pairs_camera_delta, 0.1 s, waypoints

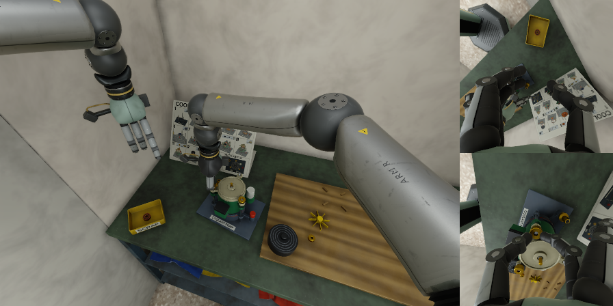R -62 106 721, -1 71 71, 4 -71 71, 12, tips 0 -16 144, 23 99 132, 0 14 146, -23 99 132. L -260 -38 594, 0 71 71, -51 -61 61, 35, tips 0 27 145, 23 -26 146, 0 -26 146, -23 -103 129. Base. Head -1 45. Camera 1620, 0 -70 -71

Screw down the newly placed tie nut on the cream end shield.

R: position x=+0 y=+0 z=+0 rotation rx=+0.0 ry=+0.1 rz=+0.1 grip=+1 thumb thumb_x=+0 thumb_y=-1 thumb_z=+0 index index_x=+0 index_y=+3 index_z=-3 middle middle_x=+0 middle_y=+1 middle_z=+0 ring ring_x=+0 ring_y=+4 ring_z=-4 | L: position x=+0 y=+0 z=+0 rotation rx=+0.0 ry=+0.0 rz=+0.0 thumb thumb_x=+0 thumb_y=+0 thumb_z=+0 index index_x=+0 index_y=+0 index_z=+0 middle middle_x=+0 middle_y=+0 middle_z=+0 ring ring_x=+0 ring_y=+0 ring_z=+0 | base forward=+0 left=+0 turn_left=+0.0
